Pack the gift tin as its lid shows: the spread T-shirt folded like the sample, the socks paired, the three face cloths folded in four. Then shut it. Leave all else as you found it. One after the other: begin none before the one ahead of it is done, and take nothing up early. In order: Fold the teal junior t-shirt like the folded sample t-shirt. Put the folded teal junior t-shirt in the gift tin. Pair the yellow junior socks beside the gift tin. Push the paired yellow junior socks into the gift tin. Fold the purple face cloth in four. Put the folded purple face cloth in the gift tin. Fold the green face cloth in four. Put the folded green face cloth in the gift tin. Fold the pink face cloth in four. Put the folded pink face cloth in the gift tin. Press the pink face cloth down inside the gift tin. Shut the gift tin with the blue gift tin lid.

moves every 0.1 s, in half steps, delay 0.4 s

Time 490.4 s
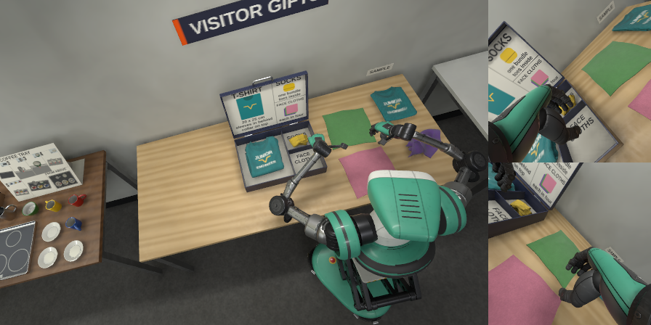C560 R613817448498600504456495589040t515519624i521574626m504574626r487575622l472577609e700806400 L544817439500600505501505400040t515481624i521425626m504426626r487425622l472423609e492817364

hold
B500498500
B499494500
B497487500
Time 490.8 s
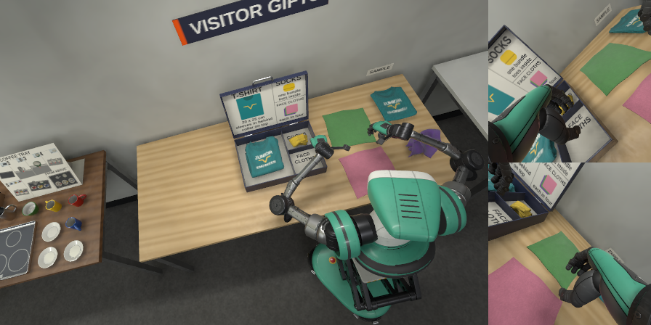C560 R612817448498600505456495589040t515519624i521574626m504574626r487575622l472577609e699806401 L545817437499600505501505400040t515481624i521425626m504426626r487425622l472423609e492817365

B495480500
B494473500
B493466500
B492460501
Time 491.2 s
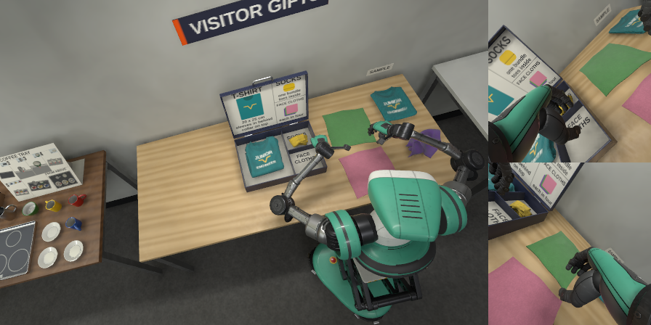C560 R614817449498600505456495589040t515519624i521574626m504574626r487575622l472577609e702806401 L547817438500600505501505400040t515481624i521425626m504426626r487425622l472423609e495817365

B491456501
B489451500
B488447500
B488444501
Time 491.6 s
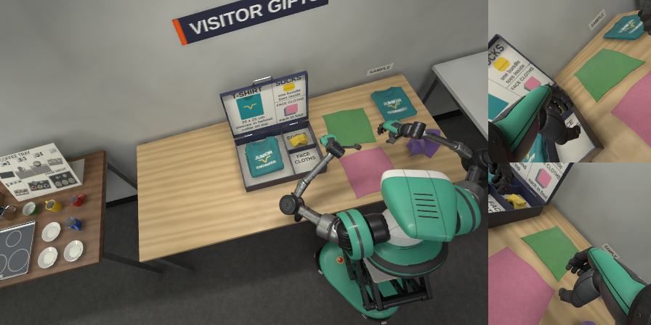C560 R628817449498600505455495589040t515519624i521574626m504574626r487575622l472577609e716806401 L562817438500600505501505400040t515481624i521425626m504426626r487425622l472423609e509817365

B488442501
B487440500
B487440500
B488441500
